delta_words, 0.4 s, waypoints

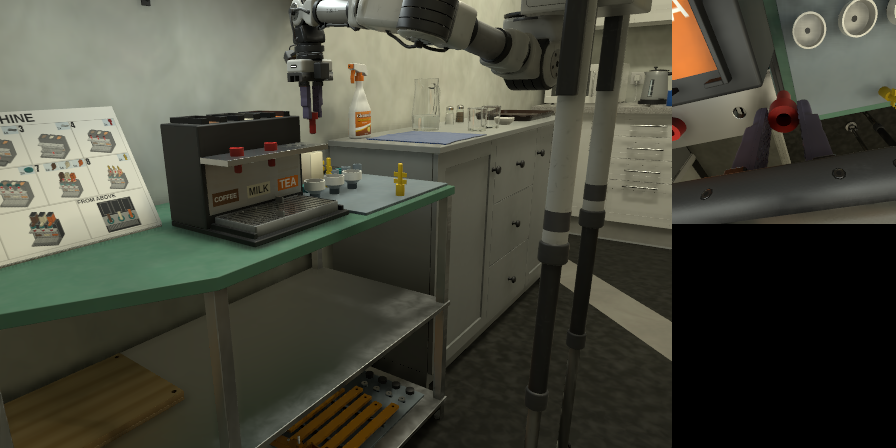R -58 68 1218, 1 100 0, 62 -1 78, 27. Base. Camera 1103, -1 27 96, 100 3 0

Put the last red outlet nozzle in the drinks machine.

R left 27 up 2 near 61 close 27 B500500500
